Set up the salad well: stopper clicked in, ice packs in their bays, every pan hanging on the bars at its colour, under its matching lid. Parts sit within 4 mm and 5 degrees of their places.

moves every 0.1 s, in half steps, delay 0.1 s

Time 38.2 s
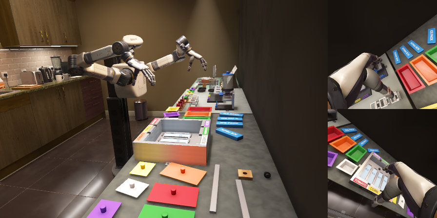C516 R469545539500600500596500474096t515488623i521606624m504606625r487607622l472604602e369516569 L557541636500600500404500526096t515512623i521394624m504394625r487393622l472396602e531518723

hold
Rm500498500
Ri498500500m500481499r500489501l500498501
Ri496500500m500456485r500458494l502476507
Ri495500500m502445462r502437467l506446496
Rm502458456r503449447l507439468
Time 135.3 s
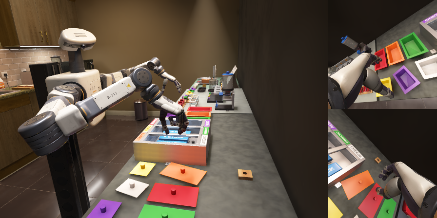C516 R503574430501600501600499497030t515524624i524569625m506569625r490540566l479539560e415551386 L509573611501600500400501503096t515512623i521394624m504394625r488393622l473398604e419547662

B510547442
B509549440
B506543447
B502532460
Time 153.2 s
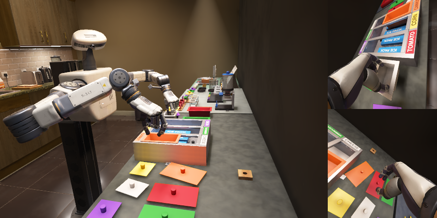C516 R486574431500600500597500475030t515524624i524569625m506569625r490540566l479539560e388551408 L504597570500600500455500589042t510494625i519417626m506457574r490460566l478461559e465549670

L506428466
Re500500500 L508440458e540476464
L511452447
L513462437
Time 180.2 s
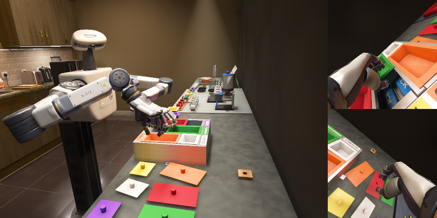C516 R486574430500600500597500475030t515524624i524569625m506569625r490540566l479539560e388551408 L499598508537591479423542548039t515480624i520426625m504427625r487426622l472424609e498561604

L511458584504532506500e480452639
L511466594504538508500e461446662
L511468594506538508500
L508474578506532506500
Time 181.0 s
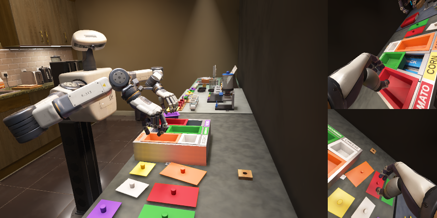C516 R486573431500600500597500475030t515524624i524569625m506569625r490540566l479539560e388551408 L501586536521594473444534576039t515480624i520426625m504427625r487426622l472424609e484545650

hold
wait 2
Lt500505502i500493502m500507497r500503499
Lt500516502i498481502m500521483r501517490l502511498
L500500500t500526500i496476500m501529462r502532471l505528486
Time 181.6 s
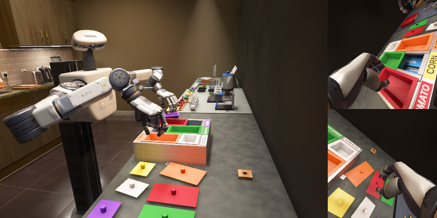C516 R486574431500600500597500475030t515524624i524569625m506569625r490540566l479539560e388551408 L501586536521594473444534576040t515481624i520425626m504428624r487427621l472424609e484545651

Lt500526497i495476496m502519461r503530455l507536464
Lm501507469r502516460l505525458
Lm501501486l502509469
Lm500501493
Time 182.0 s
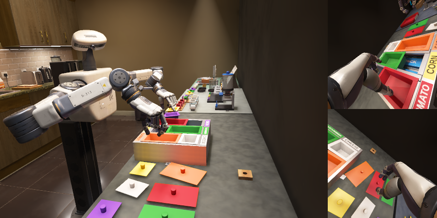C516 R486574431500600500597500475030t515524624i524569625m506569625r490540566l479539560e388551408 L501586536520594473444534576069t515509624i516396624m506455581r490461577l479462576e484545651

Lr500500498
Lr500500498l500500498
L500500504502502500500t500490501i500510502r500499496l500499497
L503504520504508500500t500483502i500519502
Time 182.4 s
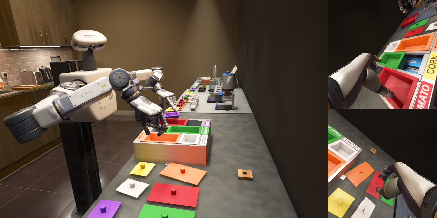C516 R486574431500600500597500475030t515524624i524569625m506569625r490540566l479539560e388551408 L501586536520594473444534576071t515512623i515394623m506456575r490461569l479462562e484545651

L506508540504516502500t500484501
L508512568506528504500t500487500i500513500
L509512588508536504500t500488500i500512500e426468576
L511512590508536502500t500493500i500507500e427468566
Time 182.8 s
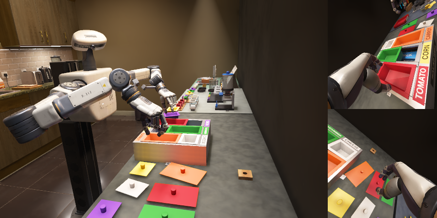C516 R486574431500600500597500475030t515524624i524569625m506569625r490540566l479539560e388551408 L502588546515596475456529585042t515493624i515415625m506456575r490460566l479461560e477543659

L510510580506532502500t500492500i500507500m500500499r500500499l500500499
L510514578508532504500t500497500m501500500r499500500
L510514582508534504500t500497500
L509514586508538504500t500501500
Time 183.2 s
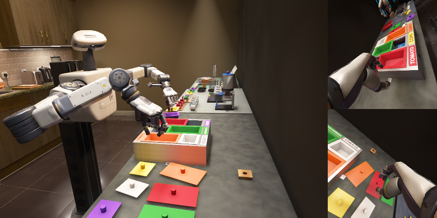C516 R486574431500600500597500475030t515524624i524569625m506569625r490540566l479539560e388551408 L504591564508597477477524594030t515485624i515423625m506456574r490460566l479461559e463540671

L509514590508540502500t501491499i501511499m500500499r500499499
L509514592510540501500t500498500i500501500m499500500r501500500
L509514594510540501500
L509514594510542499500l500500501
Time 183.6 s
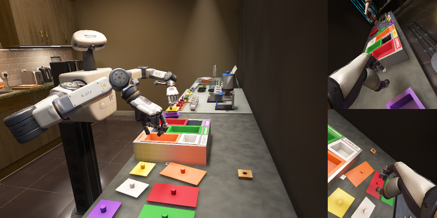C516 R486574431500600500597500475030t515524624i524569625m506569625r490540566l479539560e388551408 L506594583501598482503518598023t515480624i516428625m506456574r490460566l479461559e456544676

L509516596510542497500e494496500
L509518596510540497500
L509516594512540497500
L509518594512540497500
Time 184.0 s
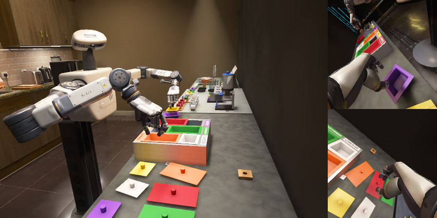C516 R486574431500600500597500475030t515524624i524569625m506569625r490540566l479539560e388551408 L507597604498599488531512594027t515482624i515425625m506456574r491460566l478461560e453544677

L509516594512540495500
L509518596512540495500
L509518596512540495500
L509520588512538497500
